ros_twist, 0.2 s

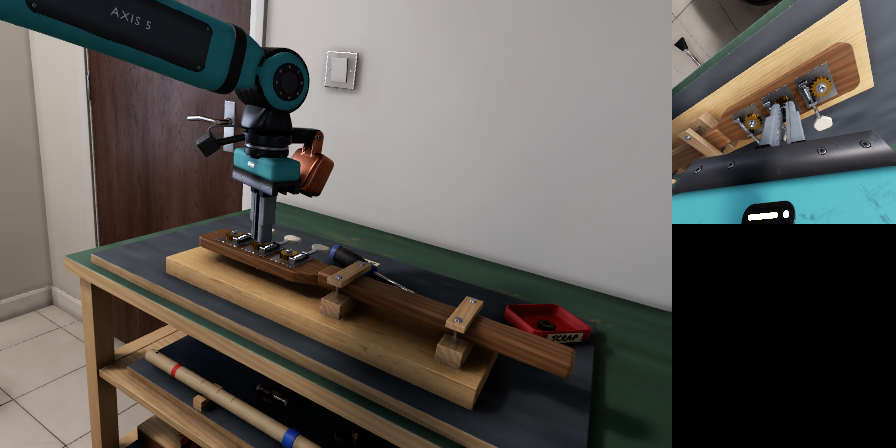R 584 -203 110, 0 0 -100, 35 94 0, 7. Camera 66 -582 335, 86 42 -30, 47 -88 11

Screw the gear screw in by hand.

twist: {linear: {x: 0.002, y: 0.002, z: 0.000}, angular: {x: 0.00, y: 0.00, z: -2.05}}
gripper: {position: 0.000}
